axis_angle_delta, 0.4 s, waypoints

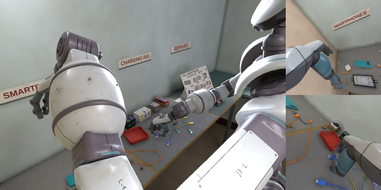R 514 -182 35, 7 1 -100, 100 3 7, 3, tips 24 41 133, 27 73 135, 9 55 79. L 621 414 488, 0 0 -100, -99 -17 0, 119, tips 22 14 152, 30 -130 154, 6 -130 154. Base. Camera 137 771 825, 41 -80 -44, -89 -46 0

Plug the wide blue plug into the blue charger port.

right position: 0.6 -1.0 2.1; rotation: 0.00 0.00 -1.00 4.4; gripper: 0.0; thumb: 0.1 1.0 -0.4; index: 0.1 -1.0 -0.5; middle: 0.0 0.1 0.0
left position: 0.0 0.0 0.0
base: 0.0 0.0 0.0
